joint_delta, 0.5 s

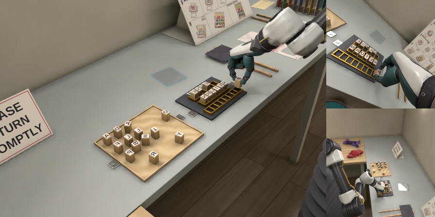R joints -44 33 121 -14 -74 97, 188 -427 57, 0 0 -100, 37 -93 0, 7, tips 15 31 124, 16 61 125, 7 45 63, -10 43 56, -22 42 51. Torso joints 456. Base. Camera 737 274 604, -31 -74 -60, -91 41 -3

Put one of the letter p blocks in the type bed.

R511481486488503489493t501511497i501489497r500500500l500500500 B500500500
